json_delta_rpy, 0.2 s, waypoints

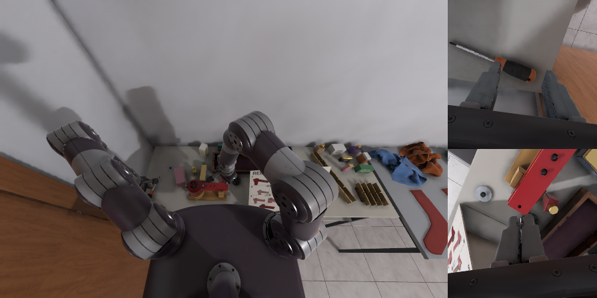R 321 -15 964, 1 0 -100, 72 70 1, 8. L 274 413 900, 1 0 -100, -100 0 -1, 56. Base. Head 0 56. Camera 5 -5 1726, 56 0 -83, 0 -100 0

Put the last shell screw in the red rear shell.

{"right": {"position": {"x": 2.5, "y": 2.1, "z": -0.9}, "rotation": {"roll": -0.2, "pitch": 0.2, "yaw": 0.0}, "grip": 0.00}, "left": {"position": {"x": 2.6, "y": 1.9, "z": -1.8}, "rotation": {"roll": -0.1, "pitch": 0.1, "yaw": 0.0}}, "base": {"forward": -12.0, "left": -9.9, "turn_left": 0.1}}
